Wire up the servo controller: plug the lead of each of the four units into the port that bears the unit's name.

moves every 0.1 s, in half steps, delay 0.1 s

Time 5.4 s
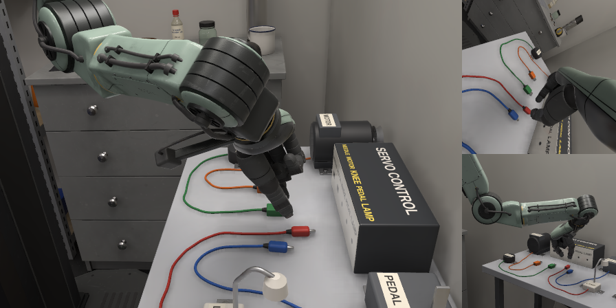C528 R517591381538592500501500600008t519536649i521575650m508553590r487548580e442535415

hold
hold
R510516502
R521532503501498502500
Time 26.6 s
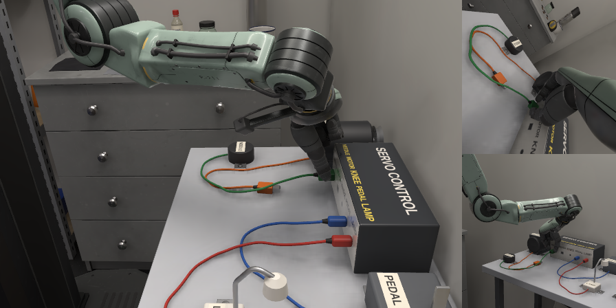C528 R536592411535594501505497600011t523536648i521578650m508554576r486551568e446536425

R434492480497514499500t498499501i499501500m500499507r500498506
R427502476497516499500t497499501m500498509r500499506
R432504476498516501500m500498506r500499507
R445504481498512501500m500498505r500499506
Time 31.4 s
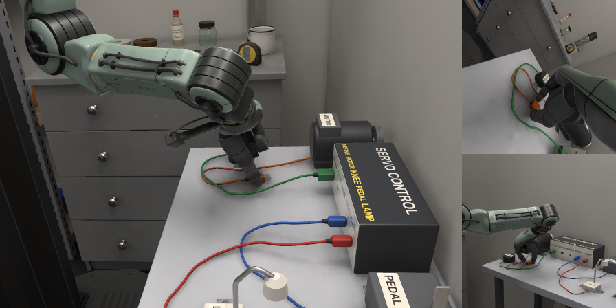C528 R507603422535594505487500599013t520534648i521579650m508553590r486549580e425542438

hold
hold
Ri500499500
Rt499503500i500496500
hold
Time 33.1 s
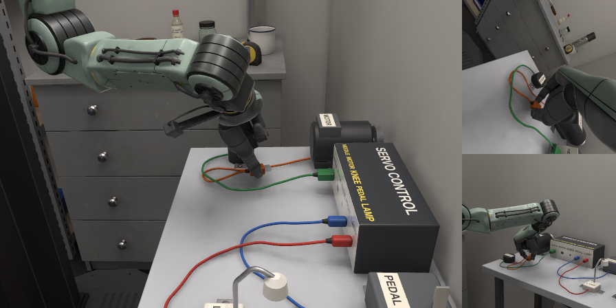C528 R507595421535594504487501599006t519538648i521573650m508552582r486549573e426542438

R537462463503508501500t501507498i501493498r500501497
R556488443503514501500t501508498i501492498m500500497r500501497
R564500436503516501500t501506498i501493498m500501497
R564502436502516499500t501505499i501495499r500501499
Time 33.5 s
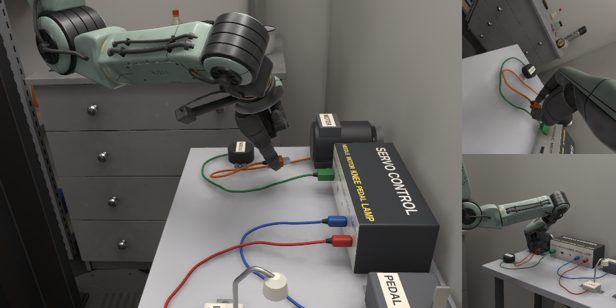C528 R518590410535594503496498600005t519538648i521573650m508553578r486550569e436540429

R559506443500514500500t501506498i501494498m500501499r500501499
R551512454500510500500t501508498i501492498m500501499
R536522473500506500500t501509498i501491497
R521528492t501510498i501490497
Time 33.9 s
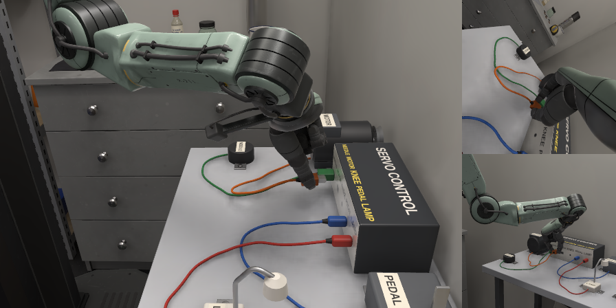C528 R530593400534594501504497600006t519538648i521572650m508554576r486551568e446536421

R509520500t502511497i502489496
Rt502512497
Rt501510497i501490497r500500499
Rt501506499i501494499
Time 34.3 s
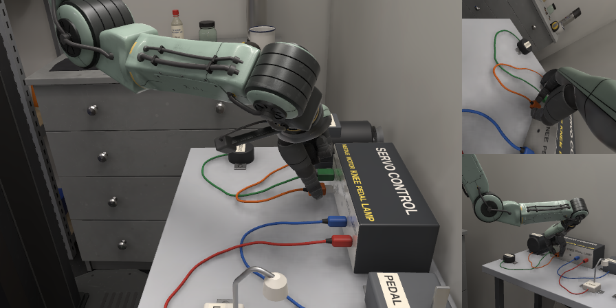C528 R531596400534594501504497600006t520538648i521572650m508554576r486551568e447535421

Rt501505499i501496499m500500501r500500501
R507500501499502498500i501495499
R513500503m500499502
R514500502r500499501
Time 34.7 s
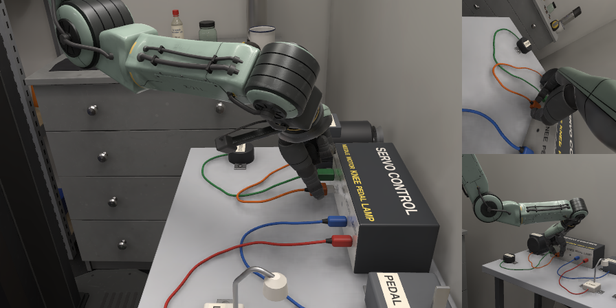C528 R532596400535594500505498600006t520538648i522573650m508554577r486551569e447535421

R512500501
R507500501
hold
Rt500506498i500493498
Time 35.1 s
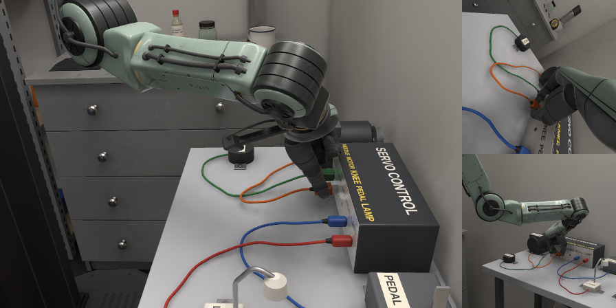C528 R534596400535594500505498600006t520538648i522573650m508553578r486550569e448535420

Rt500508498i501492498m500501499r500501499
Rt501512497i502487496r500501500
R506500499t502524492i504475491m500500501r500500501
R510500497t504538483i507462481
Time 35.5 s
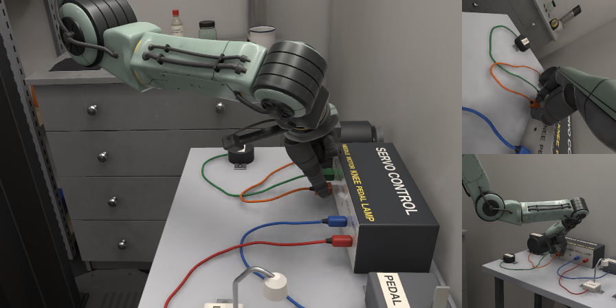C528 R534596400535594500505498600005t520539648i521572650m508554577r486551569e449534420

R513500495t505543478i509458476m499500500r500500499
R517502494t505544478i509457476m500500498
R521502494t505543479
R521502492
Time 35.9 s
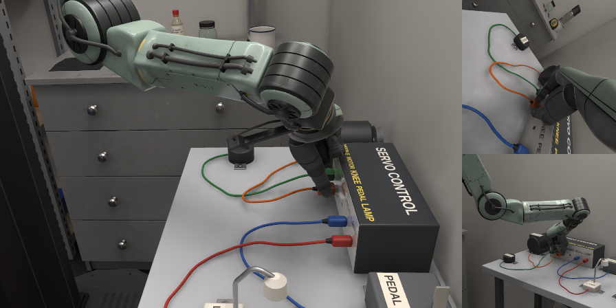C528 R535596400534594501505497600003t521541648i522572650m508553577r486551568e451533419

R524504490m500501499r500501499
R529504490
R528504493
hold
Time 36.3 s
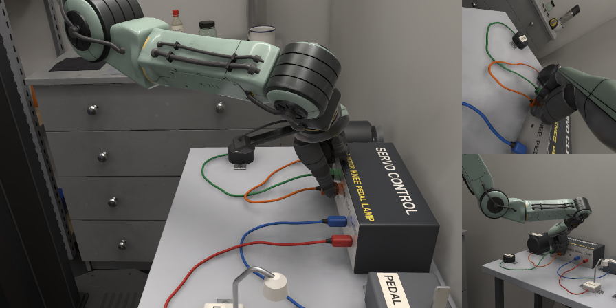C528 R537596400534594501505497600003t523542647i522573650m508554576r486552567e452532418

R518504495
hold
hold
R506502499t501522492i504475491
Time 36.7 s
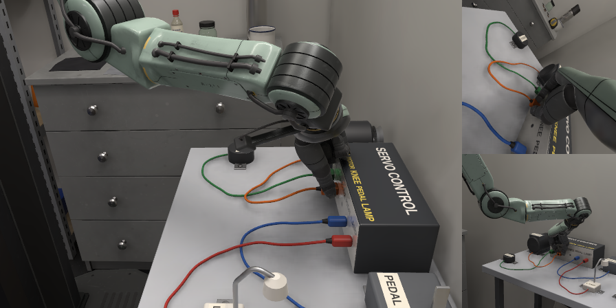C528 R537596400534594501505497600003t523542647i522573650m508554576r486552567e452532418

R497500504t499500500i500499500
R496500502t500499500i499501500
Ri499501500
R498500501t500501499i499501499
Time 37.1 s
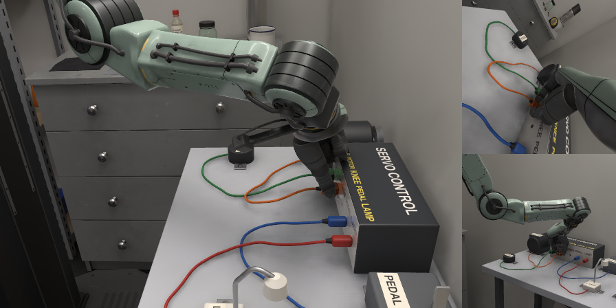C528 R537596400535594500505498600007t522539648i522575651m508554576r486552567e451534419

R498496501t501500499
R496476502t501496499i499504499m500500501r500500501
R490452503499500498500t499493500i499506500m500499506r500498505
R470436502499500494500t497494501i499505500m500499507r500499506
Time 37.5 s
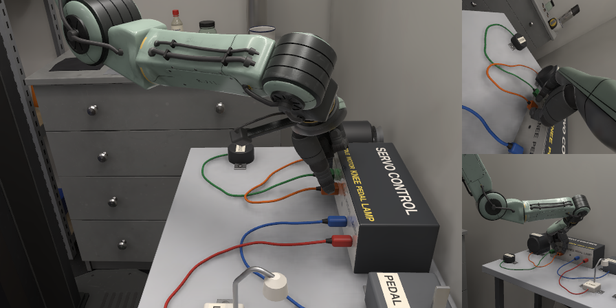C528 R536590400536593500505498600012t523535647i521579650m508554577r486552569e449534420

R450432503501500488500i499502500m500500507r500499506
R437434505499500485500m500501505r500499506
R437440505499500485500m500500503r500498505
R449454506500500487500m499500503r500498505
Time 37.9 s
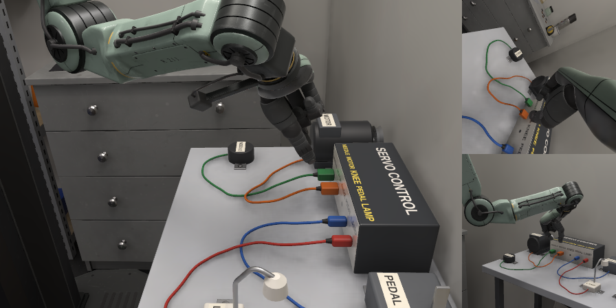C528 R524575401545589499506498600017t520532648i520581650m508554585r486550577e437539426

R464470505500498491500
R480484501500498496500m500500502
Rm500500502
hold
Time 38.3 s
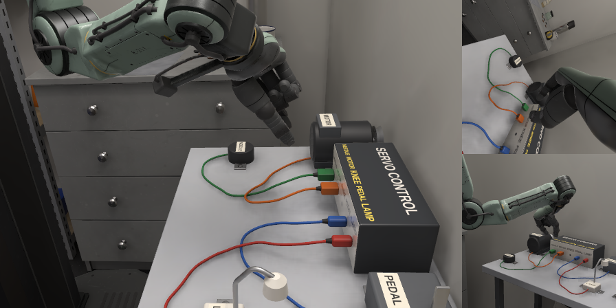C528 R519571402550587499505498600016t520532648i520581650m508553587r486548580e433540428

Rm500500502
R504502503i500499500m500499502
R519518511500500504500t500501500m500499501
R535538520500500509500t500505499i501495499m500499499r500500498
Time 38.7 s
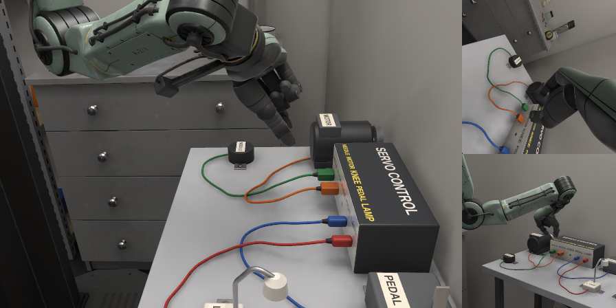C528 R520573403548588499505498600016t520532648i520581650m508553589r486548580e434540428

R551556530500500513500t499502500i500498500m500500501r501500500
R560568535500500518500t500502500i500497500m500501500
R557568534499500516500t499498501i499502501m500500501r500500501
R547562528499498512500t500501500i500499500
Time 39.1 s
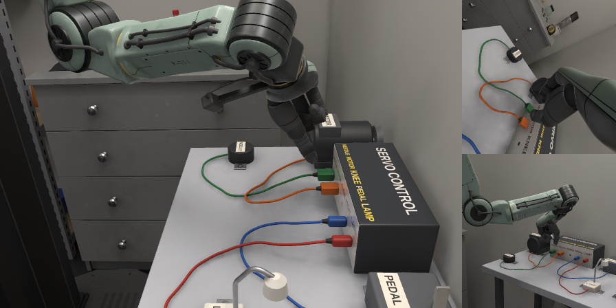C528 R532587409537593499505499600012t520534648i521578650m508553589r487548580e443538427

R530552514t500499500i500501500
R515540504
R504522500
hold
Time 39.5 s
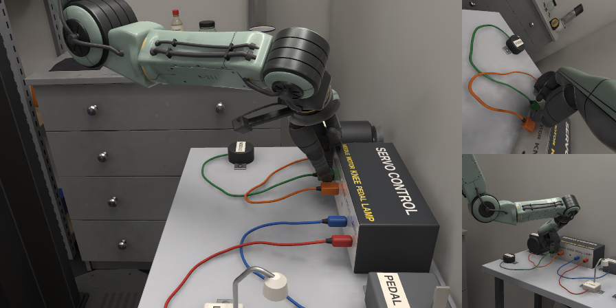C528 R537596411535594499504499600012t520534648i521579650m508552590r486548580e447536425

hold
Rt500500501
Ri500499500
Rt500504500i500496500
Rt500505500
Rt500506500i500495500
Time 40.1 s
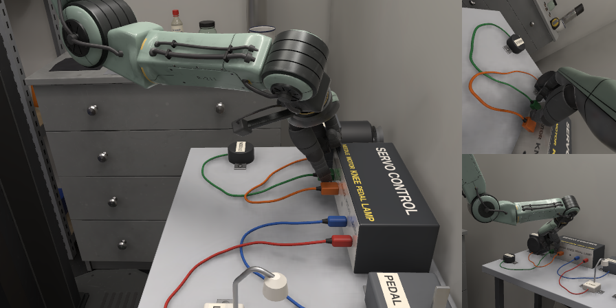C528 R536596411535594499504499600010t520535649i521577650m508552590r486548580e447536426

Ri500498500
Rt500501500
Rt501517494i503483494m500500498r500500498
Rt503533486i506467486m500499496r500500496
Rt506544477i509457476
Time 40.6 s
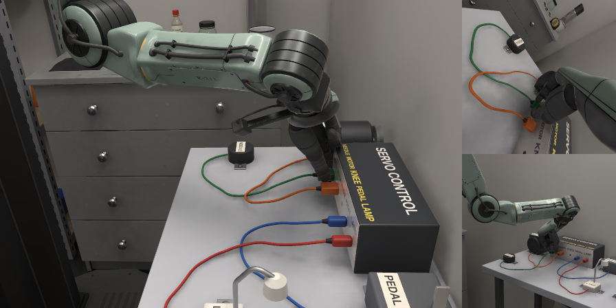C528 R536596411535594499504499600004t520540649i521574650m508552589r486548579e447536426

R505500497498500501500t506543478i509458477m500500496r500500496
R511502495i508457477m500500496r500500497
R517502494m500500496r500500497
R521504492m500500496r500501497
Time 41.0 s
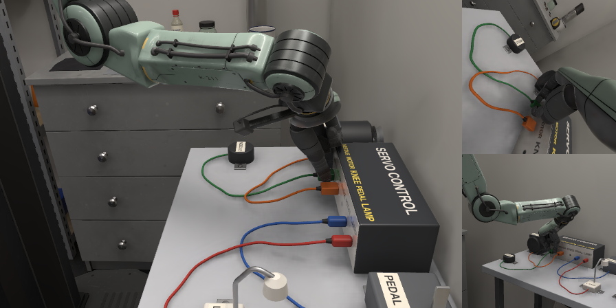C528 R537596411534594499504500600001t521542648i522574650m508552584r486548574e448536425

R520504495
R519504497497502499500m500500496r500501497
hold
Rm500501497r500501497
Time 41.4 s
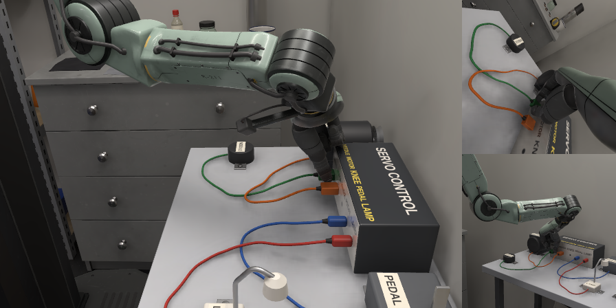C528 R537596411534594499504500600001t522543648i522574650m508552579r486550570e449535425

hold
hold
R506502499t501522492i503476491
R497500504t499500500i500499500m500499501r500499501
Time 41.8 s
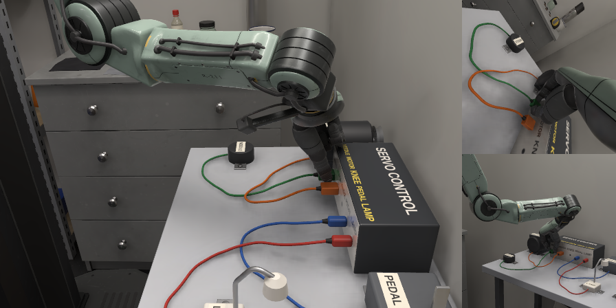C528 R537596411534594498504500600002t521542648i522574650m508553577r486550568e448536425

R497500504t501500500i500501500
R498500501t501500500
Rt501501499i500501500
R498496501t501501499i500501500
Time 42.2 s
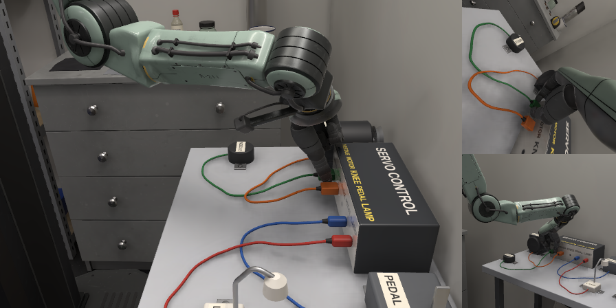C528 R537596411535594498504501600006t521539648i522576650m508552578r486549569e447536426

R496476502t501497499i500505500r500500501
R492452502t499492500i498506500m500500505r500499505
R472436503501500497500m500500507r500499507
R452430502500500496500t498495501i499501500m500500507r500499507
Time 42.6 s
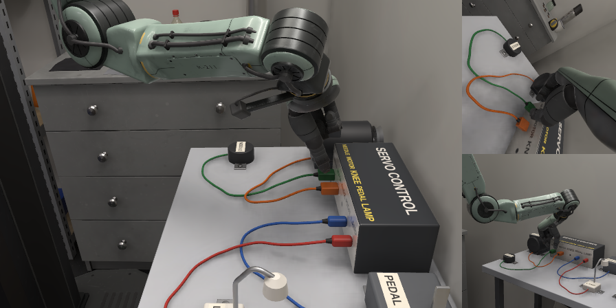C528 R534586411536593498504501600015t521533648i521582650m508552582r486548573e444537427

R439434504500500496500i500499500m500501506r500500505
R439440504500500496500r500500504
R451454505501500497500m500500503
R466468504501500497500m500500502
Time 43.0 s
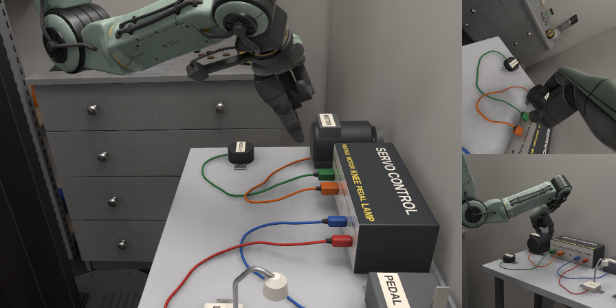C528 R522573412539592497505501600016t520531649i521581650m508552588r486548579e435540431

R483484502
hold
R500500500
R500500500
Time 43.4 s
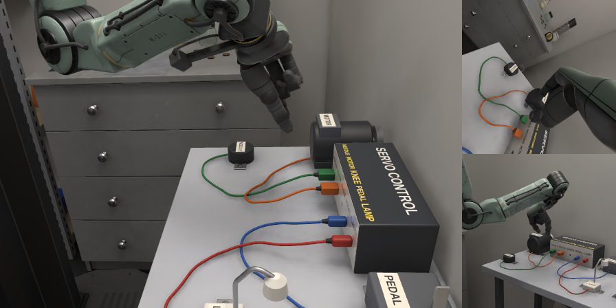C528 R520571412540592498505501600016t520531649i521581650m508552589r486548580e434541431

hold
hold
hold
hold
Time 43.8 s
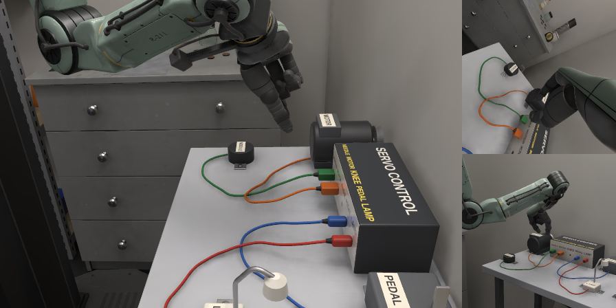C528 R519571412540592498505500600016t520531649i521581650m508552589r486548580e434541431

hold
hold
hold
hold
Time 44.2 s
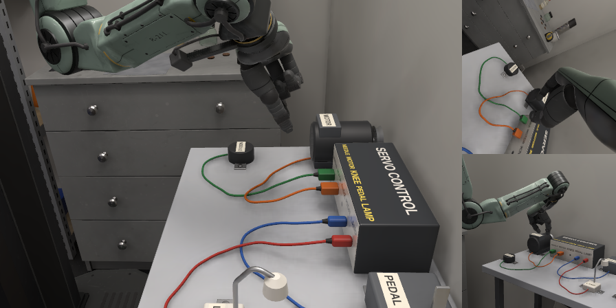C528 R520571412540592498505500600016t520531649i521581650m508552589r486548580e434541431

done
